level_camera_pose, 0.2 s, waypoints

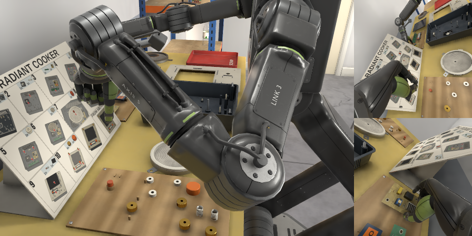R -280 472 989, -1 100 0, -19 0 -98, 41, tips 15 8 125, 15 85 126, 6 44 74, -10 40 66, -22 39 60. L -143 309 587, 0 100 1, 36 1 -93, 0, tips 14 -39 123, 19 -49 125, 6 -44 68, -10 -41 61, -21 -40 55. Base. Camera 506, 0 47 88, 100 0 0
R430618497499600500481500402041t500500500i500500500m500500500r500500500l500500500 L464577397500600501536501407000t500500500i500500500m500500500r500500500l500500500 B500500500

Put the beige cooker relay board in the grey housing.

R430619497499600500481500402041l501500500 L464577397501600501537501407001t501496500i499499499m500500501r500500501 B499500500
